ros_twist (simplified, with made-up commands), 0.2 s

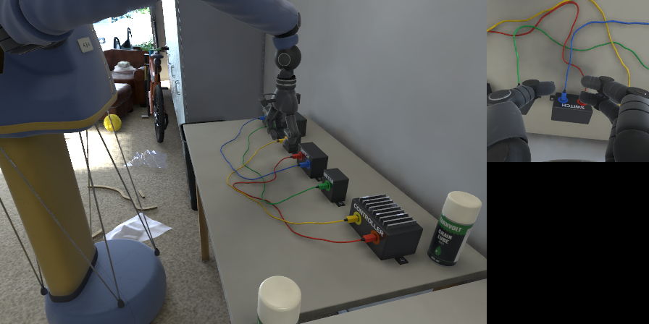R 782 -232 142, 0 0 -100, -27 96 0, 40, tips 0 -32 159, 15 30 160, -15 31 160. Base. Camera 583 -1172 571, 7 88 -47, 100 -7 1

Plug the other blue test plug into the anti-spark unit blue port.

finished: true
